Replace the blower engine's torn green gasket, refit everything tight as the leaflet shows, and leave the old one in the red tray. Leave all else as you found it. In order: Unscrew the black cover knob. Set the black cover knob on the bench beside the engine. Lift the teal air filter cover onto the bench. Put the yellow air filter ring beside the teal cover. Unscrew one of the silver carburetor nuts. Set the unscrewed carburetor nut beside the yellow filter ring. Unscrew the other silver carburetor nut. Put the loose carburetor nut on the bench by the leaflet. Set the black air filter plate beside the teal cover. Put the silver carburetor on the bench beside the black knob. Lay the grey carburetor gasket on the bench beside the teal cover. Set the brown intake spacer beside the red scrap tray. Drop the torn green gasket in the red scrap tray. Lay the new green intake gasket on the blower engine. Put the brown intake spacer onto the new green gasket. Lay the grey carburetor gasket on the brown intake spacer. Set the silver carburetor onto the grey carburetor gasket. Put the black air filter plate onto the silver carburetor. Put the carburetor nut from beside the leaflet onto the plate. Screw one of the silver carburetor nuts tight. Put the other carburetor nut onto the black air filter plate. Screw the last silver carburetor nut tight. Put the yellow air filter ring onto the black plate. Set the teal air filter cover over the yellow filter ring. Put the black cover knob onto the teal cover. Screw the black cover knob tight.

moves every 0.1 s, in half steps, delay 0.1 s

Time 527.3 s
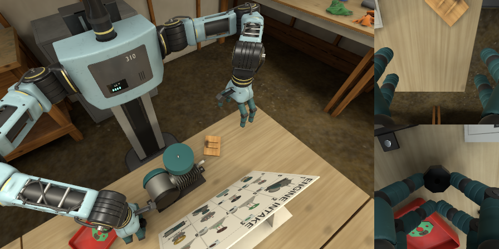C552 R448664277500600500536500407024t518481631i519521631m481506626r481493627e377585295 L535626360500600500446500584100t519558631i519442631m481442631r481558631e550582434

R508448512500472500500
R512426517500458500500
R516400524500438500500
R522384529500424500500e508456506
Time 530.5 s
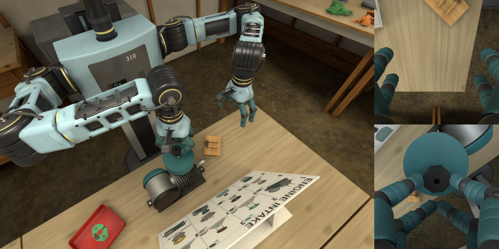C552 R486617322500600500401500510024t518480631i519520631m481506627r481493627e412573303 L535626360500600500446500584100t519558631i519442631m481442631r481558631e550582434

hold
hold
hold
R496504499t500512497i500481493m500497499r500503499
R493508498
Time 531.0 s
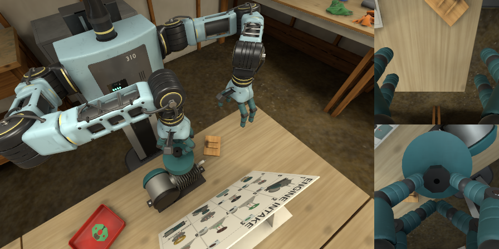C552 R486619322500600500400500509024t518480631i519520631m481506627r481493627e412574303 L535626360500600500446500584100t519558631i519442631m481442631r481558631e550582434

R493512498t500511497m500498499
R496512499t500510497i500483494m500499500r500501500
R496512501t500508498i500486496m500502501r500498501
R498512501t500507498i500488496m500504501r500496501
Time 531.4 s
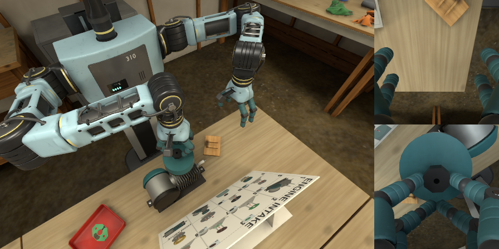C552 R485621322500600500400500509024t518480631i519520631m481506627r481493627e411575303 L535626360500600500446500584100t519558631i519442631m481442631r481558631e550582434

Rt500506498i500490497m500505501r500495501
Rt500505499i500491498m500505502r500495502
Rt500506499i500489497m500502501r500498501
R496502499t500509497i500485494m500496498r500504498
Rt500512496i500481493m500492496r500508496
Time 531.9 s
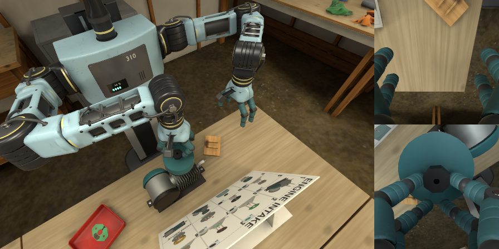C552 R485622322500600500400500509025t518479631i519521631m481511629r481487629e412576302 L535626360500600500446500584100t519558631i519442631m481442631r481558631e550582434

Rt500511496i500483494m500494497r500506497
R500500500500524500500m500497499e503492503
R508500498500570500500i500483494
R513500494500612500500t501513496i500481493m500496499r500504499
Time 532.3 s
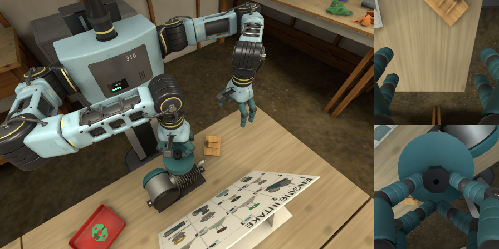C552 R485622322500600500401500511024t518480631i519520631m481506626r481492626e411576302 L535626360500600500446500584100t519558631i519442631m481442631r481558631e550582434

R513500489500638500500t501514496i500479492m500494498r500506498e514488510
R512500486500646500500e507486508
R509500482500648500500t500513496i500480492m500496498r500504498e507484508
R504500480500650500500t500511496i500483494m500498499r500502499e506486506
